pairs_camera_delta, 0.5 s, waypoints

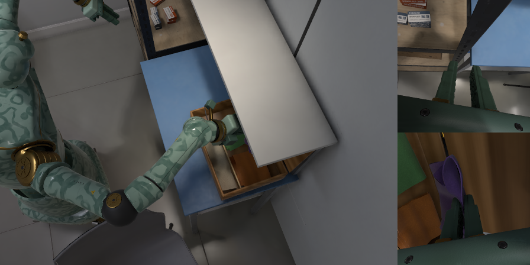R 155 -10 1057, 77 -4 64, 53 -51 -68, 5. L -308 -420 1206, 60 29 75, 12 89 -44, 19. Base. Camera 1144, 0 -40 -92

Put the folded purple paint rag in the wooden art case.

R: position x=+10 y=-2 z=+5 rotation rx=-0.2 ry=-0.2 rz=+0.3 grip=-5 | L: position x=+0 y=+0 z=+0 | base forward=+0 left=+0 turn_left=+0.0
